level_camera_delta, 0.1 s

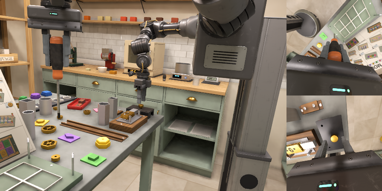R 10 305 1122, 0 100 0, 40 0 91, 46. L -205 60 524, 0 100 0, -99 0 -16, 29. Base. Camera 388, 2 24 97, 100 -7 0

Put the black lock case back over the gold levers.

R500500500501500500500 L500500500500500500471 B500500500
